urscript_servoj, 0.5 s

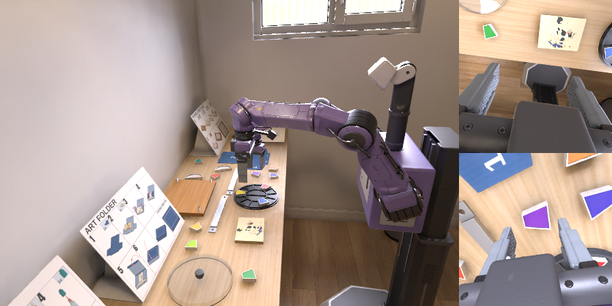R joints 118 39 42 69 -33 -87 142, 610 -347 65, 0 0 -100, -98 19 0, 59. L joints 153 10 21 69 16 -108 50, 549 208 319, 0 0 -100, 0 -100 0, 94. Torso joints 647. Base. Camera 357 1144 816, 23 -88 -41, -97 -23 -6
servoj([2.0641, 0.6756, 0.7353, 1.2037, -0.5729, -1.5130, 2.4818]) # right
rq_move(94) # right
servoj([2.6772, 0.1808, 0.3674, 1.2052, 0.2830, -1.8784, 0.8679]) # left
rq_move(0) # left
set_torso([0.647])
set_base([0.000, 0.000, 0.0000])

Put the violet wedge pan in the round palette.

servoj([2.0199, 0.6744, 0.7203, 1.2106, -0.6068, -1.4335, 2.4585]) # right
servoj([2.6759, 0.1801, 0.3675, 1.2036, 0.2837, -1.8794, 0.8683]) # left
